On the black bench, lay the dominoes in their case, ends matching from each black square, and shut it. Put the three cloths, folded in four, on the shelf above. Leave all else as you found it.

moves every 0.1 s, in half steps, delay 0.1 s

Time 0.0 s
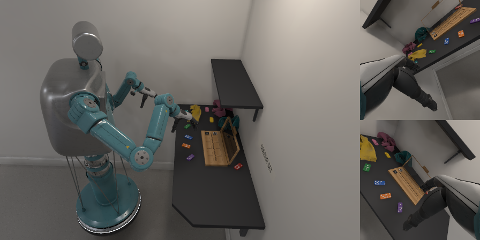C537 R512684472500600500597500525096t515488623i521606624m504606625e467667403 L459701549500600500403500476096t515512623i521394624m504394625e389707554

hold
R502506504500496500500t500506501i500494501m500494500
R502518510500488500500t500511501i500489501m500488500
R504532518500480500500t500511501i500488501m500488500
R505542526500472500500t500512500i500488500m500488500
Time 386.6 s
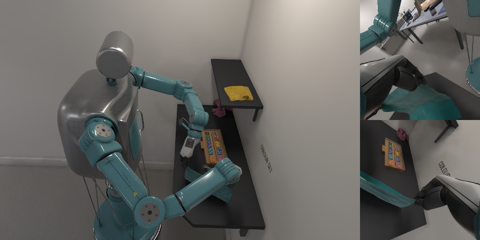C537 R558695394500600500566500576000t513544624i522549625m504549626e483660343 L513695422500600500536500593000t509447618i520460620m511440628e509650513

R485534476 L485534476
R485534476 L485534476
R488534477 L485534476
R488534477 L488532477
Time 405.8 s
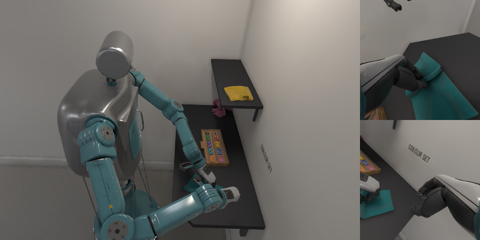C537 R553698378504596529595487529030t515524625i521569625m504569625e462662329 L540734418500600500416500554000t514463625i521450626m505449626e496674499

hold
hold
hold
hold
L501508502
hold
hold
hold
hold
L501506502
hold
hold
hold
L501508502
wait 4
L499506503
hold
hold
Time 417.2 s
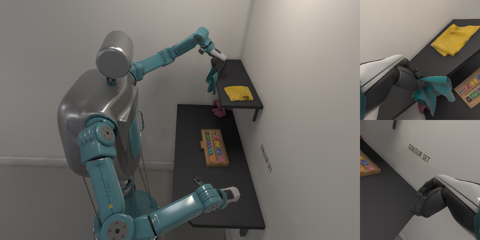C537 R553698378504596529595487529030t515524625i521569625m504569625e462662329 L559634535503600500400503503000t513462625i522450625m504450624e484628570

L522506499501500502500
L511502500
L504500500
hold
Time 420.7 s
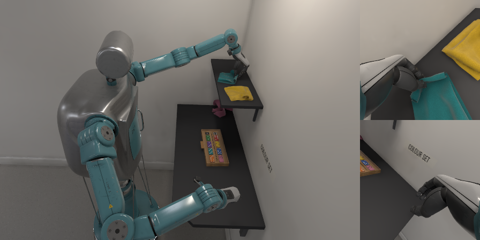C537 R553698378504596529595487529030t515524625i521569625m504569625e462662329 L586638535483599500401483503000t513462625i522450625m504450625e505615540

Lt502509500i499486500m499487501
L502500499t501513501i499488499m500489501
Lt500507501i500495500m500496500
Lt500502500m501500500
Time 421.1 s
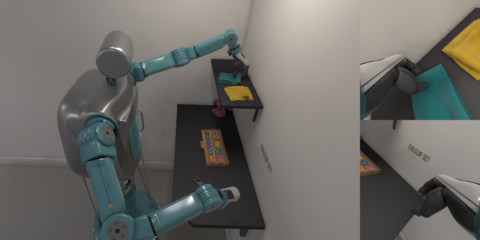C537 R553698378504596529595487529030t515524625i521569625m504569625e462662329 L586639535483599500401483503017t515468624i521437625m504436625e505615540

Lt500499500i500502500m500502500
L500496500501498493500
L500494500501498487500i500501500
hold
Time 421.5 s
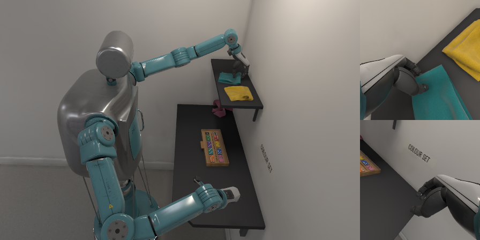C537 R553698378504596529595487529030t515524625i521569625m504569625e462662329 L586638535485599501401485502018t515470624i521436625m504437625e505616541

L501500502500500496500
L502496499500500489500
L502492499500500480500
L507494501498500477500
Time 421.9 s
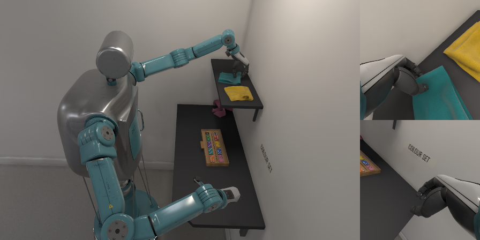C537 R553698378504596529595487529030t515524625i521569625m504569625e462662329 L587638535492600500400492502018t515470624i521437625m504437625e503619546

L516498502498500477500
L523500498500500480500e488510518
L523498498501500482500e494506511
L517488499500500485500
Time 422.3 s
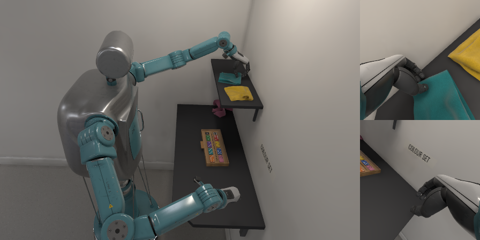C537 R553698378504596529595487529030t515524625i521569625m504569625e462662329 L590637535509600500400509502018t515470624i521437625m504437625e500624552

L511478500499500487500
L501470502500500489500
L494468501499500492500
L494480501500500496500
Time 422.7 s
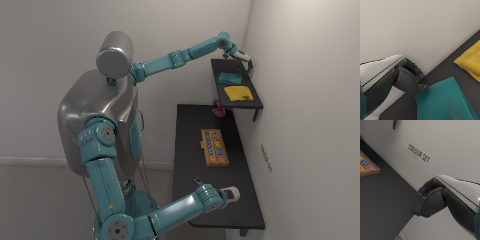C537 R553698378504596529595487529030t515524625i521569625m504569625e462662329 L593633535519598500402519502018t515470624i521437625m504437625e499624553

hold
hold
L498498486499498503500t500503500i500497500m500497500
L492496468499496503500t500508500i500492500m500491500
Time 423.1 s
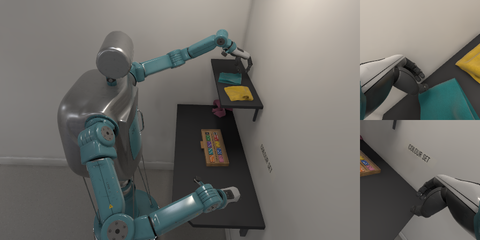C537 R553698378504596529595487529030t515524625i521569625m504569625e462662329 L592630535521598500402521502018t515470624i521437625m504437625e499623554

L488496448501494506500t500514500i500486500m500486500
L487498436500490509500t500517500i500483500m500483500
L485496428500490509500i500488500m500488500
L485496428500490509500
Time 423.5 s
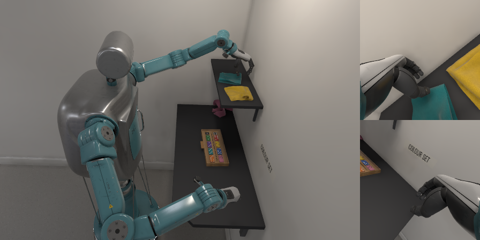C537 R553698378504596529595487529030t515524625i521569625m504569625e462662329 L590629525516599500401516497043t515482625i521424625m504424625e501622550

L485498428498490510500
L490500428500490509500
L491504427500490509500
L493508426499488507500e515486451
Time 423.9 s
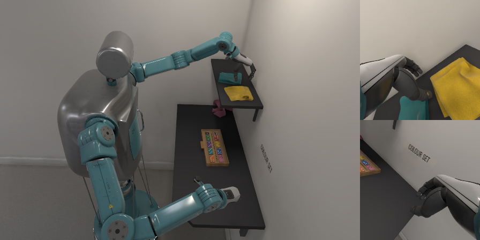C537 R553698378504596529595487529030t515524625i521569625m504569625e462662329 L587629509510600501401510489057t515489625i521418625m504417625e505620541

L494508428499488507500
L495508430499490507500
L497518434497490508500
L499528444497490508500
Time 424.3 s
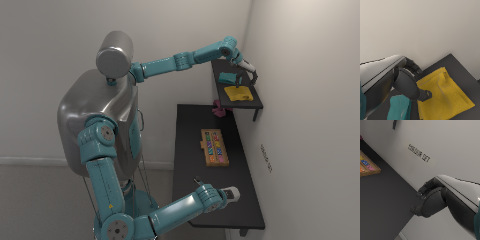C537 R553698378504596529595487529030t515524625i521569625m504569625e462662329 L585630494504600501402504481057t515489625i521418625m504417625e509617529

L499532463
L499530483501498502500
L500520496
hold
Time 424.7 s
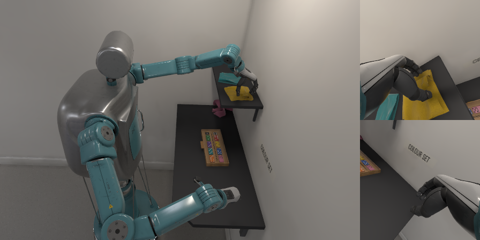C537 R553698378504596529595487529030t515524625i521569625m504569625e462662329 L585637485500600500403500476057t515489625i521418625m504417625e510619523

hold
hold
L500504500
L500506500
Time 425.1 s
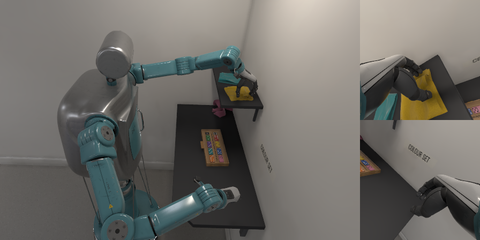C537 R553698378504596529595487529030t515524625i521569625m504569625e462662329 L585638485500600500403500476057t515489625i521418625m504417625e510620523

L500506500
hold
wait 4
L500502500
L500504500
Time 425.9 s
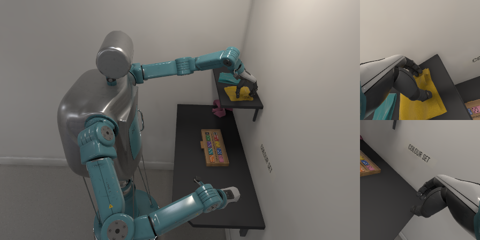C537 R553698378504596529595487529030t515524625i521569625m504569625e462662329 L585639485500600500403500476057t515489625i521418625m504417625e510620523

hold
hold
L498504501t500503500i500497500m500497500
L496504500
L495502498t500505500i500496500m500495500
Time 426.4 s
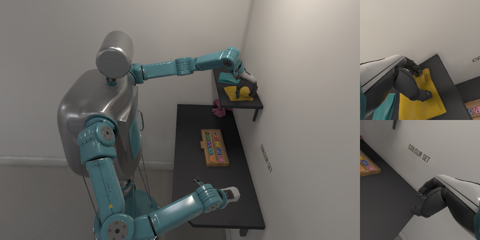C537 R553698378504596529595487529030t515524625i521569625m504569625e462662329 L585639485501600500403501476058t515489625i521417625m504417625e510621524

L495502498t500505500i500496500m500495500
L496502500t500506500i500495500m500494500
L496504500t500506499m500494500
L496502500i500498500
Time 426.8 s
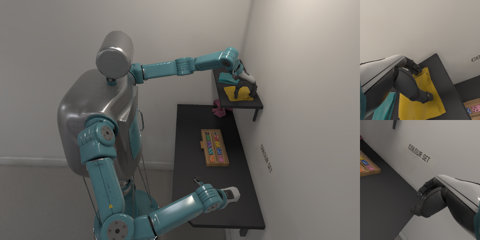C537 R553698378504596529595487529030t515524625i521569625m504569625e462662329 L584639485501600500403501476068t515495625i521412625m504411625e510621524

L497502499m500497501
Lt500501500
Lt500499501m500499501
Lt500498501
Lm500500501
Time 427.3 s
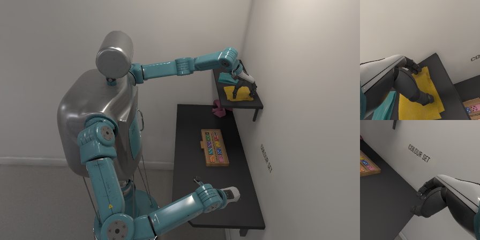C537 R553698378504596529595487529030t515524625i521569625m504569625e462662329 L583639485501600500403501476074t515498624i521410625m504408625e510621525

Li500501500m500499500
Lt501493500i500505500m500502500
Lt501487500i500508500m500504499
L500498500t501485499i500510500m500506499
L500492500t500490500m500506500
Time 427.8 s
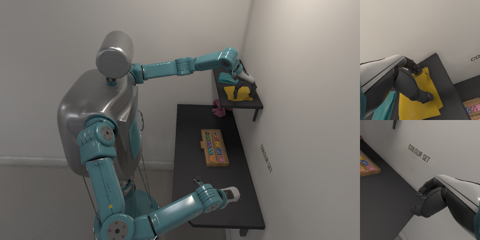C537 R553698378504596529595487529030t515524625i521569625m504569625e462662329 L583639485501600500403501476065t515492625i521414625m504410625e510621525

L499484503i500505499m500506500
L494474505499502498500t500498500i500504500m500506500
L487470510500504496500t499507500i500496500m500502500
L484470514501504493500t499513500i500489501m500494501
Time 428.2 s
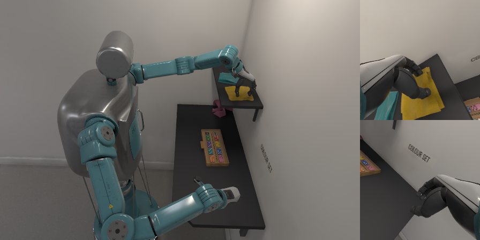C537 R553698378504596529595487529030t515524625i521569625m504569625e462662329 L582636485501600500403501477048t516482625i521422625m504417625e510620525

L485478511501504493500t499514500i500488500m500492500
L492490506t500509500m500493500
hold
hold
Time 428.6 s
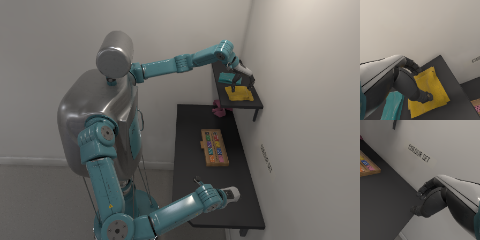C537 R553698378504596529595487529030t515524625i521569625m504569625e462662329 L580631487505600500402505479069t515495625i521411625m504411625e509619529

L484494509500502496500t500496500i500504500m500504500
L466488517502504490500t500490500i500510500m500510500
L449482527504506485500t500489500i500513500m500512500
L435478536504506480500t500489500i500512500m500512500
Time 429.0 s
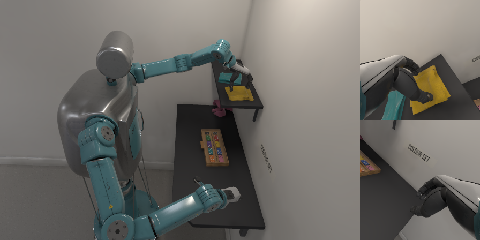C537 R553698378504596529595487529030t515524625i521569625m504569625e462662329 L577630489509600501402509481064t515493625i521414625m504414625e508620533

L429482543504506480500t500490500i500505500m500505500
L428490545503508481500t500497500i500505500m500505500
L429496547503508483500t500497500m500504500
L430502549503508483500t500498499m500502500e448514576
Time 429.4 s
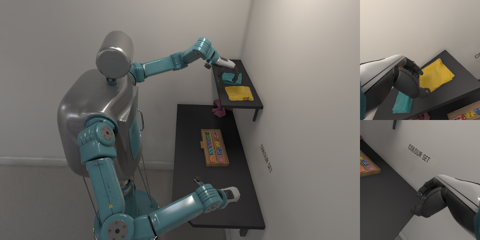C537 R553698378504596529595487529030t515524625i521569625m504569625e462662329 L563626498524597503404524486042t515481625i521425625m504424625e502625549

L433506550502508484500t501485497i500509498m500505499
L435510551502508484500t500498500i500501500m500501500
L444522551501506488500t501490498i500507499m500504499
L455532551500504491500t500506501i500496501m500499500
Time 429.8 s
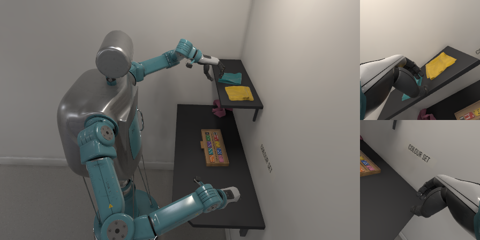C537 R553698378504596529595487529030t515524625i521569625m504569625e462662329 L549627508537593503408537492028t516473623i521432624m504429625e489629566

L468546551499502494500t500505501
L479556551501500497500m500498501
L485562550
L485566550499500498500
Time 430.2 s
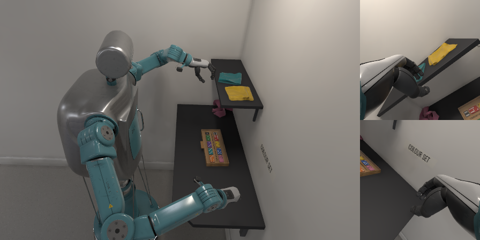C537 R553698378504596529595487529030t515524625i521569625m504569625e462662329 L541636519542591503410542494034t515478624i521428625m504428625e472633578

L488566551
L488564551501500497500
L495564553500498500500
L501564552499496503500
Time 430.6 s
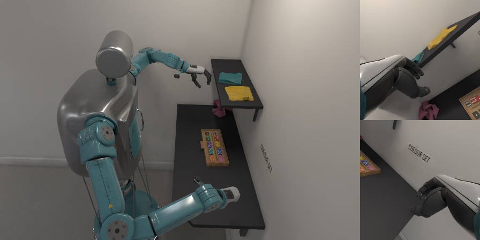C537 R553698378504596529595487529030t515524625i521569625m504569625e462662329 L539650530544590503410544494036t515479625i521428625m504428625e452631585

L508562551500494504500
L512562552500494504500
L513564553500494504500
L513564553500494504500
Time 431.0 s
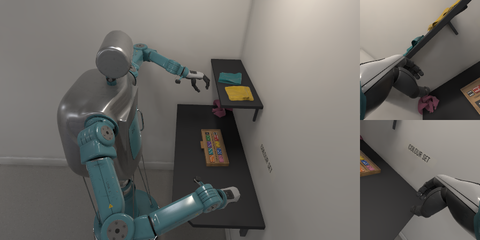C537 R553698378504596529595487529030t515524625i521569625m504569625e462662329 L540664541541591504409541491036t515479625i521428625m504428625e443628587

L512562552500496504500
L513562553500496504500
L516562554500494504500
L519560553
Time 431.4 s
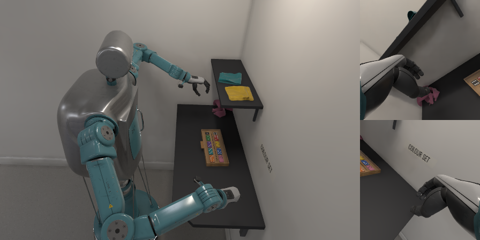C537 R553698378504596529595487529030t515524625i521569625m504569625e462662329 L542678553538592505408538488036t515479625i521428625m504428625e442628587

L524558553499496503500
L526558552500496504500
L526558554500498504500
L526558554500498504500
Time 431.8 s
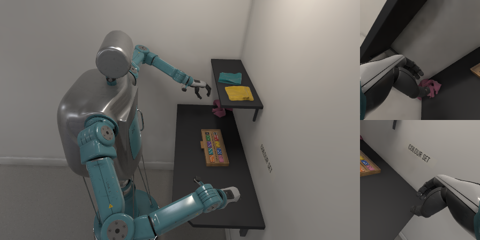C537 R553698378504596529595487529030t515524625i521569625m504569625e462662329 L547691565535593506408536485036t515479625i521428625m504428625e444631587

L528556553500498504500
L528556553500498504500
L528556553500498504500
L530558552500498504500
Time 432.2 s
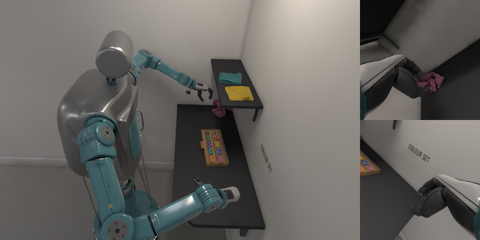C537 R553698378504596529595487529030t515524625i521569625m504569625e462662329 L553703576532595506407532483036t515479625i521428625m504428625e449638585

L532558551500498504500e539530485
L531556550500498504500
L525544541
L518532529499500503500
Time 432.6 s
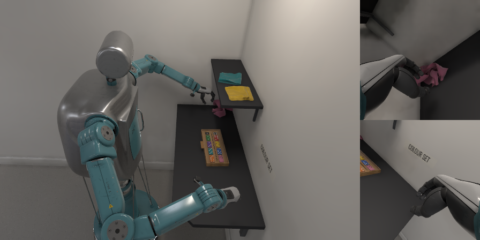C537 R553698378504596529595487529030t515524625i521569625m504569625e462662329 L559716587528596505406528482036t515479625i521428625m504428625e458645582

L509516516
hold
hold
hold
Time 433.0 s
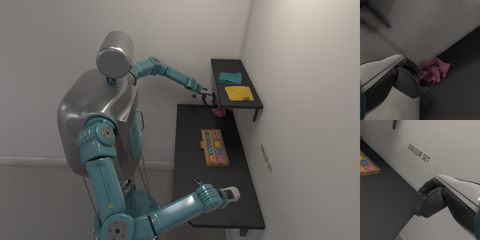C537 R553698378504596529595487529030t515524625i521569625m504569625e462662329 L562720591527596505405527482036t515479625i521428625m504428625e462647580

L504504500502502499500t500494500i500505500m500505500
L509510500501504497500
L514516498501508497500i500505500m500505500
L519522498501512497500t500495499m500502499
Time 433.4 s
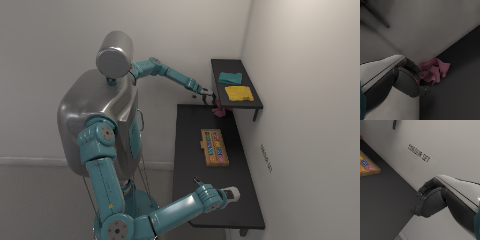C537 R553698378504596529595487529030t515524625i521569625m504569625e462662329 L562721591528596505405528484029t515475625i521431625m504431625e463647580

L521522497500512496500t501489498i500506499m500503499
L521520502500510496500t499500500i500501500m500501500
L518522501501508497500
L516522502t499506501m500499501
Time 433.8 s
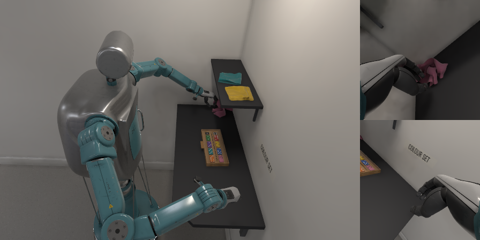C537 R553698378504596529595487529030t515524625i521569625m504569625e462662329 L567726591531595503405531492017t516467623i521436625m504435625e472646576

L509524500
L504518500i500499500
hold
hold
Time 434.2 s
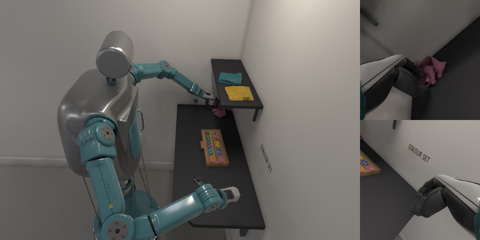C537 R553698378504596529595487529030t515524625i521569625m504569625e462662329 L569730591531595503405531494024t515473624i521434625m504434626e478649572

hold
hold
hold
L504508500498500501500
L511512500t500498500i500502500m500501500
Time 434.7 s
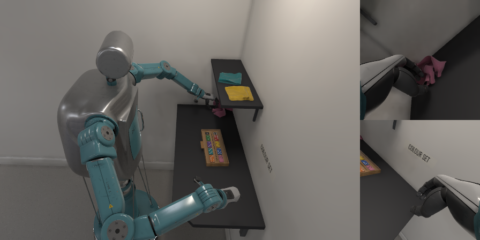C537 R553698378504596529595487529030t515524625i521569625m504569625e462662329 L569731591531595503405531493024t515473624i521434625m504434626e478649571

L515508495498502501500t501495499m500502499
L514506496t500497500m500503500
L514504498500500504500t500496499i500502499m500502499
L514502498501500508500t501489497i500507498m500504499
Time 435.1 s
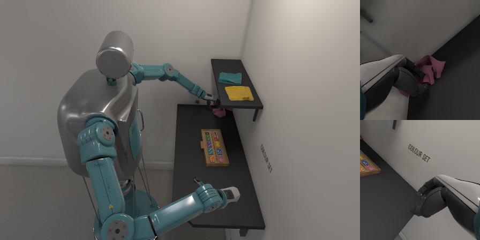C537 R553698378504596529595487529030t515524625i521569625m504569625e462662329 L572733590530595501405530494019t515469624i521436625m504436625e482651567

L514500498500500509500t502482494i500511496m500506497
L513498499500500509500t502486495i500509497m500505498
L508498499t501494498i500504499m500503499
Lt500500501i500501501m500500501
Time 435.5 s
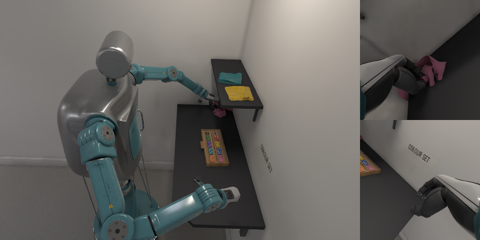C537 R553698378504596529595487529030t515524625i521569625m504569625e462662329 L574733590524597501403524494000t516457620i521443623m504441623e488651562

Lt499503501i500499501m500499501
Lt499504502m500499501
Li500499501
Lt500504502i500498501
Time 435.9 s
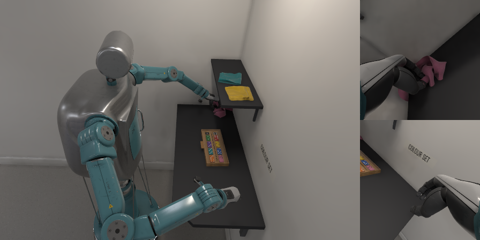C537 R553698378504596529595487529030t515524625i521569625m504569625e462662329 L574733590524597501403524494004t516460622i521442624m504441624e489651561

Lt500503501m500499501
Lm500500501
Lt500502501
Li500499500
Lt501491497i499506498m500503498
Lt503476490i499515494m500508496
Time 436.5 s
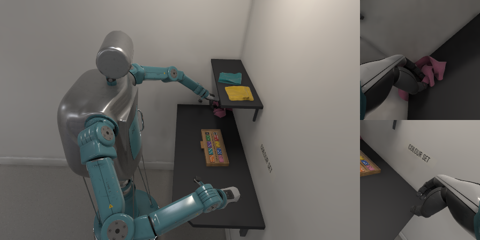C537 R553698378504596529595487529030t515524625i521569625m504569625e462662329 L574733590524597501403524494009t515464624i521441625m504441625e489651561

Lt505465481i499523489m500512494
Lt504469482i499521490m501510496
hold
Lt505469481i500522489m501505498
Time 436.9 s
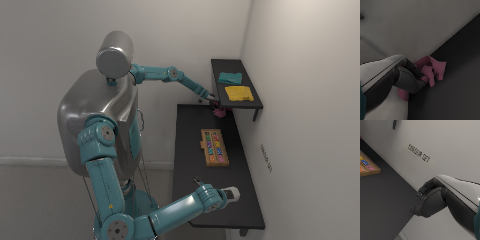C537 R553698378504596529595487529030t515524625i521569625m504569625e462662329 L574733590524597501403524494000t516457622i520444623m505450621e489651561

Lt504468482i499523489
Li499524489m500506498
L498494501
L495482498t504467481i498525488
L490466493501500497500t504466480m500506497
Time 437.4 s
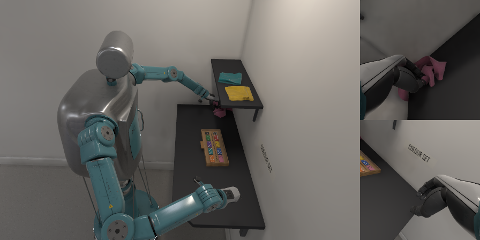C537 R553698378504596529595487529030t515524625i521569625m504569625e462662329 L574732590524597501403524494000t516457622i521444624m505451622e488651562

L484452489500500496500i498525487
L479446483499504494500m499506497
L476448476500508496500m499506497
L474450472500508496500i497526487
